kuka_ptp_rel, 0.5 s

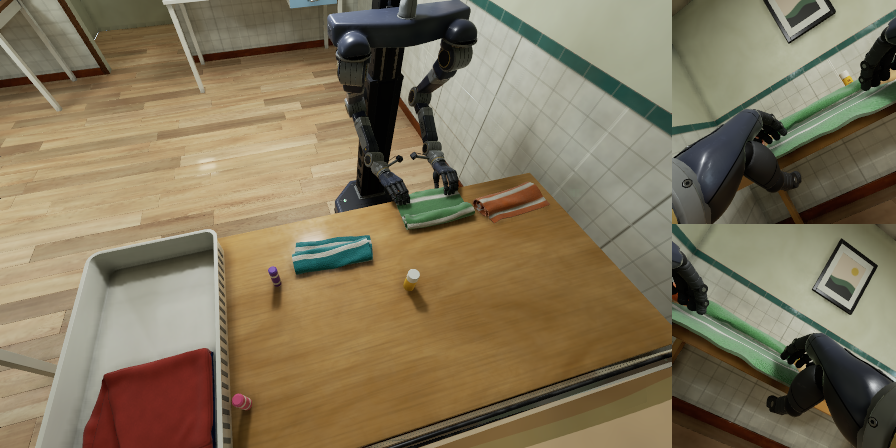R joints 27 -30 -26 96 -33 20 24, 441 -89 794, 76 17 -63, 64 0 77, 62, tips 15 8 124, 21 85 126, 4 85 126, -13 86 122, -27 87 109. L joints 11 -27 -20 96 -1 17 -2, 440 89 794, 75 -17 -63, -64 0 -77, 62, tips 15 -9 124, 21 -85 125, 4 -85 125, -12 -86 122, -27 -87 109. Torso joints 555. Base. Camera 1158 -553 1733, -58 14 -80, 26 97 -1

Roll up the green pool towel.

R: PTP_REL {A1 -2.11, A2 0.23, A3 1.08, A4 1.20, A5 -0.36, A6 -1.46, A7 1.45}
R: GRIP(45.3)
R: SET_thumb({thumb_x 0.1, thumb_y 6.5, thumb_z 0.2})
R: SET_index({index_x -0.1, index_y -5.1, index_z 0.0})
R: SET_middle({middle_x 0.0, middle_y -8.3, middle_z 0.0})
R: SET_ring({ring_x 0.0, ring_y -8.0, ring_z 0.0})
R: SET_little({little_x 0.1, little_y -9.5, little_z 0.1})
L: PTP_REL {A1 0.43, A2 -0.37, A3 -0.54, A4 0.92, A5 0.05, A6 -0.64, A7 -0.40}
L: GRIP(42.5)
L: SET_thumb({thumb_x 0.1, thumb_y -6.9, thumb_z 0.0})
L: SET_index({index_x -0.1, index_y 8.4, index_z 0.0})
L: SET_middle({middle_x 0.1, middle_y 8.3, middle_z 0.0})
L: SET_ring({ring_x 0.0, ring_y 8.3, ring_z 0.0})
L: SET_little({little_x 0.2, little_y 6.2, little_z 0.1})
